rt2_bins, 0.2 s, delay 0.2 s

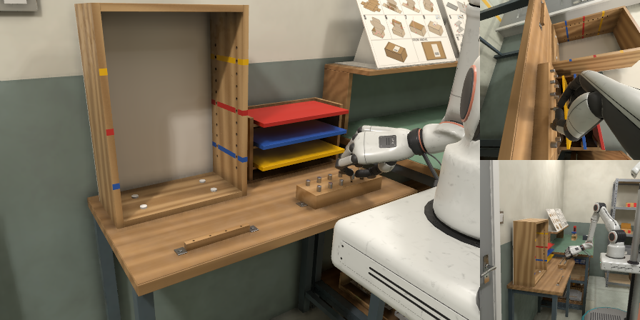R 531 -239 62, 68 -20 -70, 48 85 23, 0, tips 25 53 155, 26 79 157, 9 62 100, -14 57 89, -30 56 81. Base. Camera -181 561 480, 80 -49 -35, -52 -85 0

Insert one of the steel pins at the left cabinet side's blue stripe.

0 136 153 138 149 127 124 255 128 128 128 128 128 128 128 128 128 128 128 128 128 128 128 128 128 128
